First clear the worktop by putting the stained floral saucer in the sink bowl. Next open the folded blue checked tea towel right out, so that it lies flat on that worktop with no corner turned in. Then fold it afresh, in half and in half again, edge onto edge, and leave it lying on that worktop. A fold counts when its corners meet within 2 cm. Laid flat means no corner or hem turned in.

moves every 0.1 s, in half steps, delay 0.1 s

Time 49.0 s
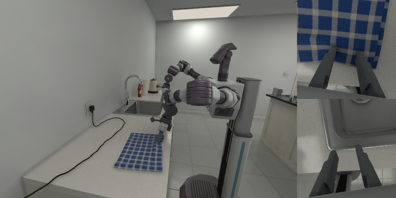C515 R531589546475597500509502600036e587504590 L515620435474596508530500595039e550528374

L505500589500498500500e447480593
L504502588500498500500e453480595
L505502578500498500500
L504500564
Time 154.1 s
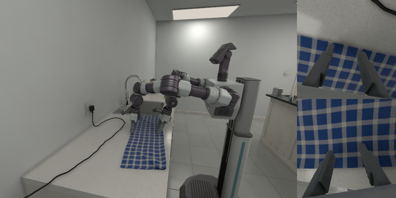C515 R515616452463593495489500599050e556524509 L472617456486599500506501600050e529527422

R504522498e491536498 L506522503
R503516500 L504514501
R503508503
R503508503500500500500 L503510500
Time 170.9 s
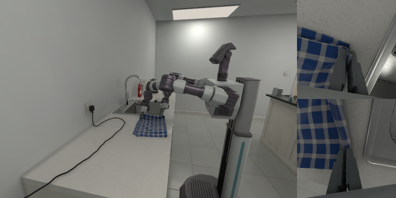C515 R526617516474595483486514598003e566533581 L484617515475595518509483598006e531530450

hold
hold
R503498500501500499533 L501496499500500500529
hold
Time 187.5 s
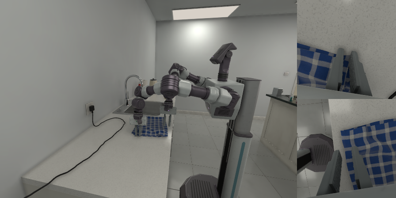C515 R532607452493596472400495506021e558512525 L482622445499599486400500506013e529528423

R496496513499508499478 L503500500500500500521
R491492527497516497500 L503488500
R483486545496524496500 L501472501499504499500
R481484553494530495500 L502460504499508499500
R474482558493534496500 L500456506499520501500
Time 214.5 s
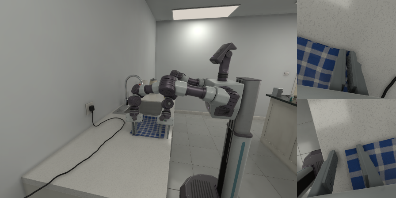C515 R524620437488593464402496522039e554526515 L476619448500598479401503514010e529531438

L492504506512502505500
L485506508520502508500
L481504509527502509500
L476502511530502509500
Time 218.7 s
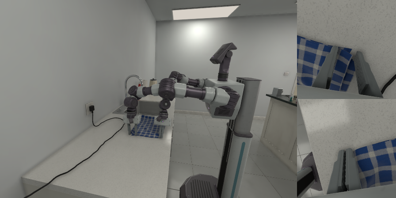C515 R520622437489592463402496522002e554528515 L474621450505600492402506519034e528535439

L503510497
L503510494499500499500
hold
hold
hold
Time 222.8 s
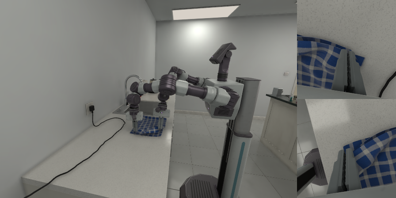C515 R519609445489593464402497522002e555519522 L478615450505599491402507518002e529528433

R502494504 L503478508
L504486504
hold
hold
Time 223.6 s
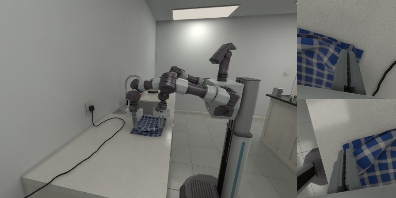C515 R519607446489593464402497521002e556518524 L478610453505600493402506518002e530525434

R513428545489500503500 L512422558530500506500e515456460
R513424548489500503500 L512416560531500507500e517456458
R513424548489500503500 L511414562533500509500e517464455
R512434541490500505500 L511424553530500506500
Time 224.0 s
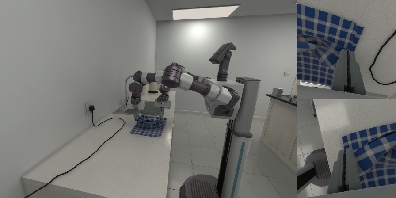C515 R521593454486589457403495522002e559510538 L479596464500599511402498519002e533515425

R510444534492500503500 L507438542526500505500
R506466520 L507464525
hold
hold
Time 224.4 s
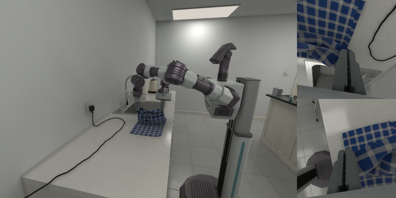C515 R522583461484587453403495522002e563505548 L481583472497596527402491518002e535511418

hold
hold
hold
hold
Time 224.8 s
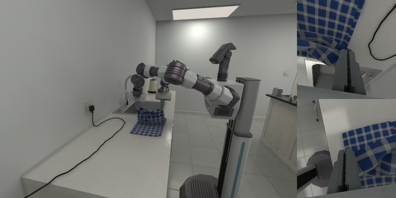C515 R522583460485587453403495522002e563505548 L480583472497596527402492518002e535511418

hold
hold
R494504503500500503500 L498518496507500507500
R485510505500500506500 L495538487513498515500
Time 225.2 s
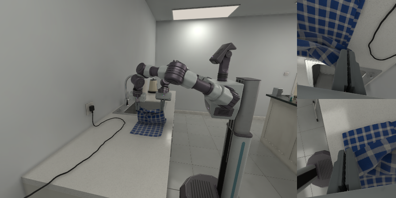C515 R522583460485587453403495522002e563505548 L480583472496596528402491518002e535511418

R473516505500502508500 L491556478522496523500
R469516504500502508500e491512495 L486562474527496527500
R466518504499502510500e491512495 L488566472528496529500
R466520507499502510500e491516495 L488566475527496527500
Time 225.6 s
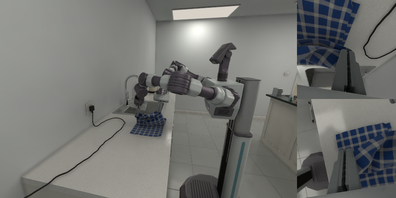C515 R516586461480586453403490523002e562507548 L478595468481589541404474513002e536521400

R468520508500502508500e488522495 L491564478522496523500
R466518510500502506500e487524491 L491564481518498519500
R463518507e487522488 L491564483510498512500
R465520506 L492562485
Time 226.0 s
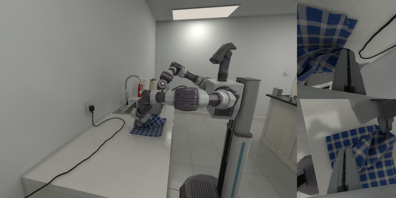C515 R509590462475585453404485524002e560510547 L475608463468579552409459507002e541536383

R469518504 L491552489
R473512503 L490540491
R482506502 L488522492
R489504500 L487510491
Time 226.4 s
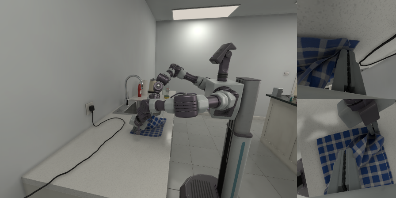C515 R502594463475585453404485524002e558513545 L473618461467579552409458506002e541543382

R493500499 L486500492
R493500499 L487500493
R493500499 L488502495
R496502499 L490502496499500501500
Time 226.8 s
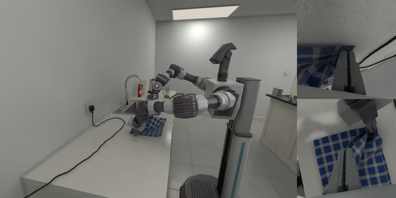C515 R500594462475585453404485524002e557514543 L470619459467578552409458506002e540544383

R499500499 L493502496
R499500499 L497504497
L499504499
hold
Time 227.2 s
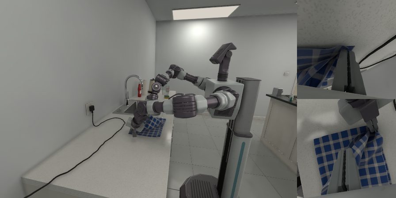C515 R499595462475585453404485524002e557515542 L468619458467578552410457506002e540544384

hold
hold
R501496501 L501498501
R500494500 L500492500499500499500
R496494499 L496492496
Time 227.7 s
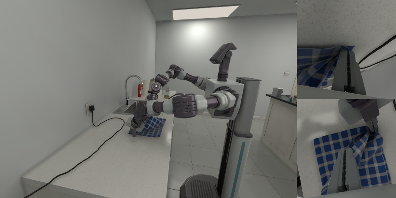C515 R499595462475585453404485524002e557515542 L468619458467578552410457506002e540544384

R493496496 L493494496e493492513
R493498496 L493500496
R497500497 L496504499
R499500501 L498508496
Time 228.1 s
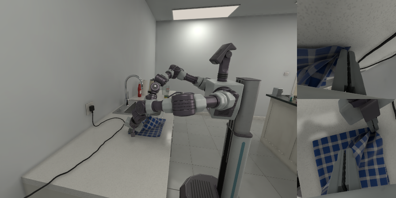C515 R497594461475585453404485524002e556516540 L466619457467579552409458507002e539543385

R501502501 L500508497
hold
hold
hold
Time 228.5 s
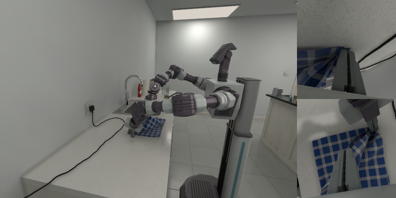C515 R497595460475585453404485524002e556516540 L465619457467579552410458507002e539543385

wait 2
R501498501
R506496503 L503502500
R516490506 L504492501
R527480512 L507474507499500499500
R542472514 L515450516497500497500
R551466512499498499500 L522430529497500494500
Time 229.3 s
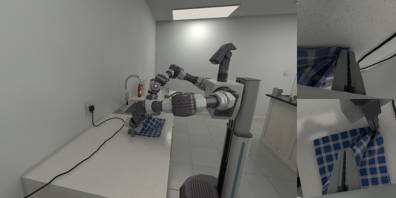C515 R499593461475585453404485524002e557515542 L466618457468579552409458507002e539542385

R557466509498498496500 L531418540494500492500
R555466505 L533414547494502489500
R554468501498498496500 L536410552492504488500
R551466504498498496500 L536410552494504486500e489436553
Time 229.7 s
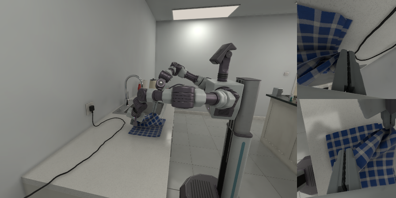C515 R509587463477585452404487524002e560509548 L471603463472582550407463508002e538533388

R550464508 L536410555495502487500e492434556
R546458521499500499500 L535412562497502489500
R541450541497500500500 L534416572501502490500
R535442562496500502500 L530420582505504491500
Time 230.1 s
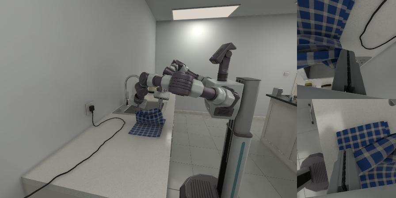C515 R518580464478585451403489523002e564504553 L477586474480586547405472511002e537521398

R529436578496500504500 L526424589510504493500
R526434587497500506500 L527424592511504491500
R526432587497502506500e565476577 L525426591512502492500
R528434585497502506500e568480574 L526428589511502494500
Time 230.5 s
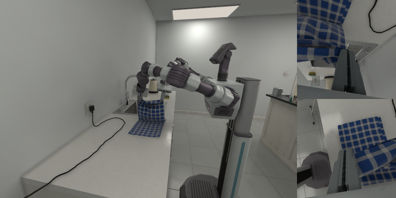C515 R524568478476583449404487524002e574498568 L482571491486584552403477512002e536514409

R526442584496500504500e565488571 L526436589510502495500
R526450584497500503500e562498568 L526444589510502495500
R523460584497500503500e559506563 L522456588510502498500
R522468583e556510557 L522466585510502498500
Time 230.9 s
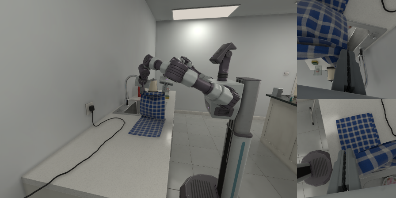C515 R528556495473580447404484525002e588495583 L487558509490581558403480512002e536509422

R520470578499500501500e555512553 L522468580
R520472573497500500500e550512546 L522470574507500498500
R519478559 L518474560506500500500
R514484540499500501500 L513482542506500500500
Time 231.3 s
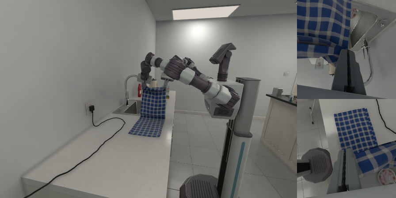C515 R532550511472579446405483525002e600497594 L490552525492578562403481512002e537507434

R506492517
L501496501
hold
hold
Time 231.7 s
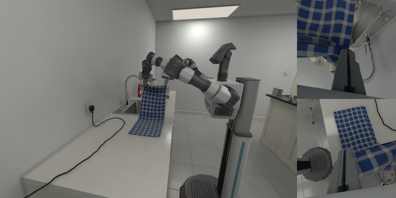C515 R534548517471578445405483525002e604498597 L492550531492577563403481511002e537506438

hold
hold
hold
R503498494 L503498494
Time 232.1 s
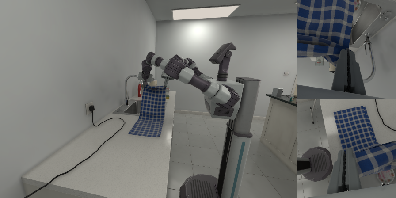C515 R534549517471579445405483525002e604498597 L492550531492577563403481511002e537506438

hold
hold
hold
hold
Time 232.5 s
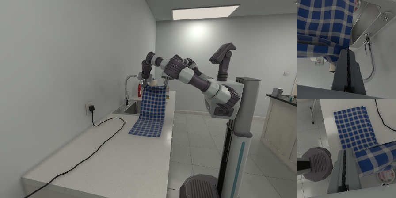C515 R534548517471579445405483525002e604498597 L491549531492577563403481511002e537506438

hold
R497514486 L498512485497500500500
R490530472503500500500 L492526468493500499500
R481548453506500497500 L485544448489502498500
R476556440506500497500 L482554434486502498500
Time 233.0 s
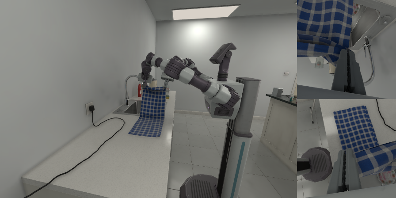C515 R533552514472579446405483525002e601499596 L490553528492579561402481512002e537507437

R477564430504500496500 L480562424483500498500
R480564427504500496500 L483562421482500499500
R486560427505500494500 L484560423482500499500
R487560426504498493500e431508434 L485562421481500497500e497510486
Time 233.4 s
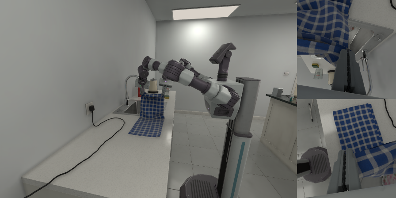C515 R528565500475582449404486524002e588500587 L486565513493585552402484515002e536509432

R486558424504498493500 L487562420481500497500
R484560426504498493500 L485560421483500498500
R484560426504500493500 L485560421482500499500
R484560426504500493500 L484562420482500499500
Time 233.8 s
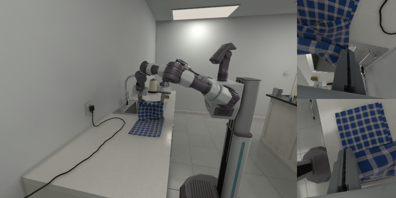C515 R525576487480585451403490523002e575502574 L483576500495590542402487516002e535511428

R486558427504498493500 L486558424480500498500
R487556431503498494500 L487556428483500498500
R489552438504500496500 L490552434483500498500
R489548444505500494500 L492550438486500498500
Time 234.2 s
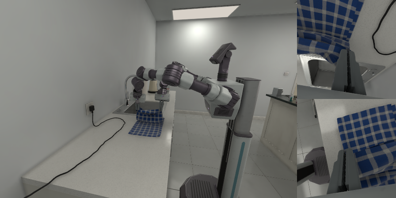C515 R521589471485587453402495521002e564508559 L479589483496595530402491518002e533514426

R491546445507500495500 L491546442486500498500
R491546448507500495500 L491544442487500499500
R492544449506500497500 L492544447487500499500
R492542452506498497500 L492542447487500499500
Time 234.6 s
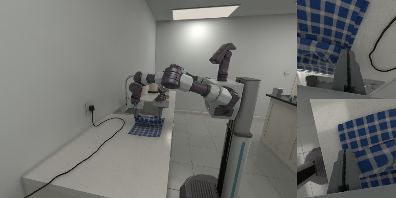C515 R519599460489590458402498521002e558513544 L477599471498598521402494519002e532518425

R494534459506498497500 L493534458487500499500
R495526471 L496526469490500499500
R498512485 L501514484
R503504497500502500500
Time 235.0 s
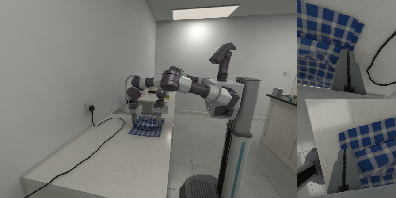C515 R517606452491591460402499520002e555518532 L475606463499599514402496519002e531521425

hold
hold
hold
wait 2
R502498504
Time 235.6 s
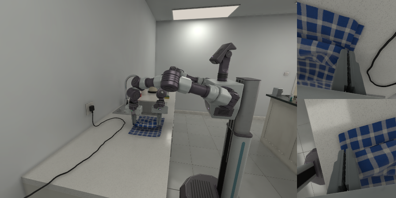C515 R517606452491591460402499521002e555519532 L475606463499599514402496519002e531522425

hold
hold
hold
R501508490501498499500 L503508494499500501500
R499518480 L501520484
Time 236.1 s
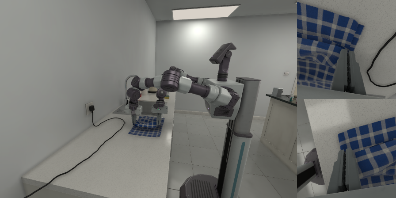C515 R517606452491591460402499521002e555519532 L475606463499599514402496519002e531522425

R499528472503500500500 L499532475496498502500
R497532470503500500500 L497536470
R497534473503500500500 L499538475494500500500
R498534479503500500500 L501536479
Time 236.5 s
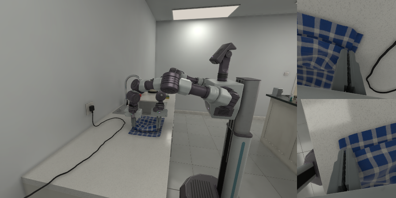C515 R516611447492592462402500520002e554522525 L474612459498599512402496518002e530525423

R499530483 L502534486497500500500
R501528487 L501528487
R500520492 L501522493
R501514493 L503516494
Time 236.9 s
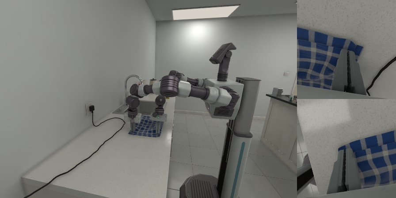C515 R515618443492593463402500520002e553527519 L473619455498599510402496518002e529529421

R501508499500500500500
R503502500
L504502501
hold
